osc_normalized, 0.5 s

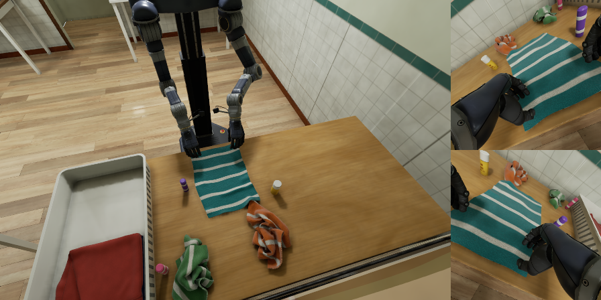R 557 -103 863, 0 17 -99, 100 0 0, 34, tips 15 22 124, 21 71 125, 4 71 125, -12 72 122, -27 73 110. L 557 81 864, 0 -17 -98, -100 0 0, 34, tips 15 -22 124, 21 -71 126, 4 -71 125, -12 -71 122, -28 -73 109. Base. Camera 1215 -117 1733, -58 15 -80, 26 97 -1

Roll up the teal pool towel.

[0.011, 0.024, -0.093, 0.000, 0.000, 0.000, 0.30, 0.000, 0.000, 0.000, 0.000, 0.000, 0.000, 0.000, 0.000, 0.000, 0.000, 0.000, 0.000, 0.000, 0.000, 0.000, -0.002, -0.002, -0.097, 0.000, 0.000, 0.000, 0.29, 0.000, 0.000, 0.000, 0.000, 0.000, 0.000, 0.000, 0.000, 0.000, 0.000, 0.000, 0.000, 0.000, 0.000, 0.000, -0.003, 0.000, 0.000]
